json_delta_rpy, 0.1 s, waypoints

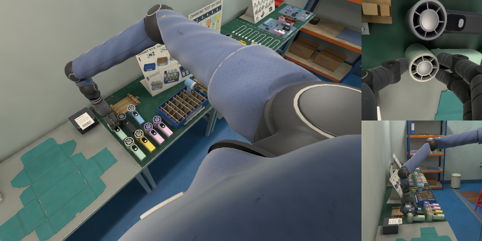R 800 -93 870, -14 -1 -99, -99 -9 14, 42, tips 0 -31 176, 15 33 178, -15 33 178. Base. Camera 113 -50 1722, 42 -36 -83, -64 -77 0

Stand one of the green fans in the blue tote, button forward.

{"arm": {"position": {"x": 0.3, "y": 0.3, "z": -0.4}, "rotation": {"roll": -0.1, "pitch": -0.5, "yaw": 0.5}, "grip": 0.18, "thumb": {"thumb_x": 0.0, "thumb_y": 21.2, "thumb_z": -6.8}, "index": {"index_x": 0.0, "index_y": -18.7, "index_z": -4.9}, "middle": {"middle_x": 0.0, "middle_y": -19.8, "middle_z": -5.0}}}
